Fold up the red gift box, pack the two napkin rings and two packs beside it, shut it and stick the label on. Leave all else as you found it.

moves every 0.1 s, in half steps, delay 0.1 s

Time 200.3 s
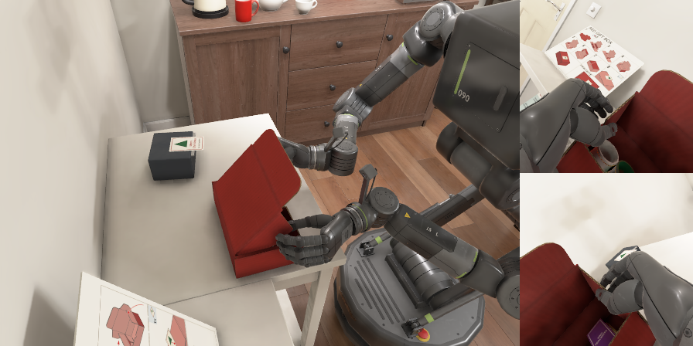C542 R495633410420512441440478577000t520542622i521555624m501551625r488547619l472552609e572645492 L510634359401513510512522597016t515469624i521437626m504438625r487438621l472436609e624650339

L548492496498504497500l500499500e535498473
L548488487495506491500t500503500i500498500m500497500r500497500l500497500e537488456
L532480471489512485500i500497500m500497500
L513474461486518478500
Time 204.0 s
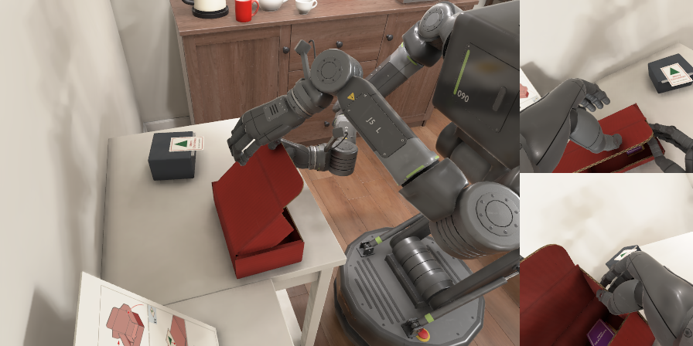C542 R495634410421513441439478576000t518541623i521555624m501551625r488547619l472552609e572646492 L497606393484596524595509529055t515488625i521418626m504418625r488416621l473415609e575592331

L520528507494500497500t499503500
L517534506494500497500
L512538505492500498500t498506500
L509540504492500498500
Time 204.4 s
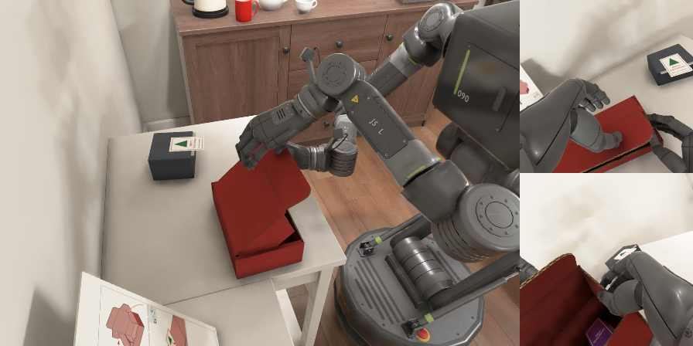C542 R495634410421513441439478576000t516541623i521555624m501551625r488547619l472552609e572646492 L500611394486597519595508529052t517485625i521418626m504418625r488416621l473415609e575592331

L504540503493500499500t497507500
L501538502491500500500t497503500i500501500m500502500r500502500l500502500
L496536500490500503500
Rt496527486m504489494r500500501 L496532500491500505500
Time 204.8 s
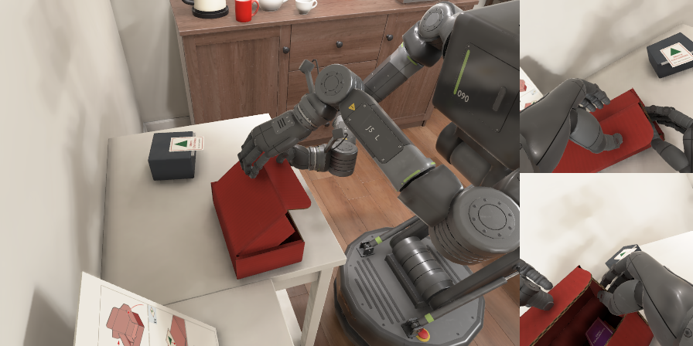C542 R495634410421513441439478576000t516541623i521555624m501551625r488547619l472552609e572646492 L500618394486598513595509528055t516489625i521418626m504419626r488417621l473416609e575595332

L497522499t498500500
Ri500488495m502487492 L500512500497500502500
Rt497528485m499481488r500499500 Lt499499500
Lt499498500
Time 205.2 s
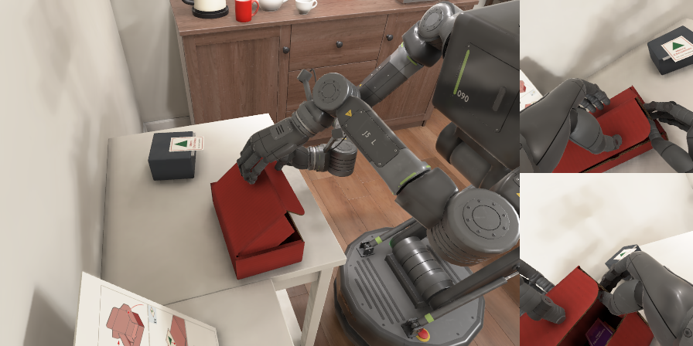C542 R495634410420513441439478577000t516540623i521554624m507553626r488547620l472552609e572646492 L499621394485598511595512528055t515489624i521419626m504419626r488418621l473417609e575596333

Ri499490496m500484490
Rt498515494i499495498m500492496 Lt499497500
Rt501500500i499500500m501500500r500501500
Rt500499500i500501500m501502500r500502500l500501500
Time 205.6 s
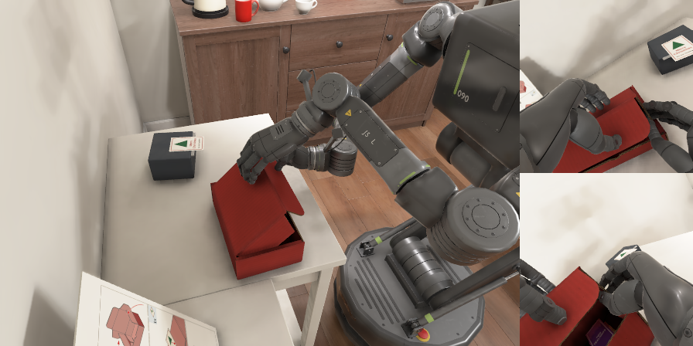C542 R495634410421513441439478576000t515539623i522555624m504552625r488546620l472552609e572646492 L500621394485598510595512528055t514489624i521419626m504419626r488418621l473417609e575596333

Rt500499500i501501500m501503500r500503500l500502500 Lt500497500
Rt500499500i501502500m501503500r500503500l500503500 Lt500496500
Rt500498500i500502500m501503501r500503500l500504500
Ri500502499m501502500
Ri500502500 Lt500496500
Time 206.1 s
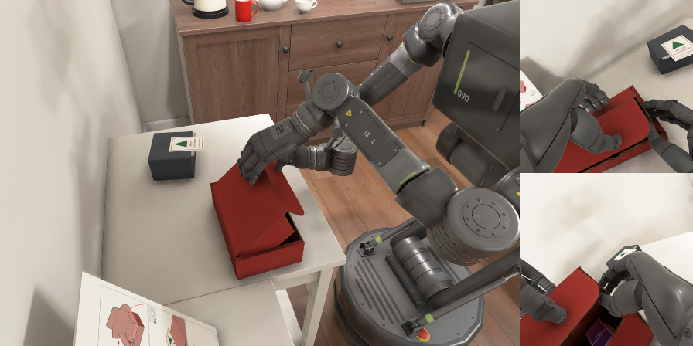C542 R495634410421513440439478576006t516536624i522558624m506556625r488550620l472556609e572646492 L500622394485598510595512528054t515488624i521419626m504419626r488418621l473417609e575596333

R508500507t500498500i500503501m500505500r500506501l500505500
R523500517t500497500i499502501m499506500r500510501l500507500
R533498527502498499500t500495501i499503501m499506500r500510501l500507500 Lt500495500
R529496532504494500500m499504500r499508501l500505500e508492548
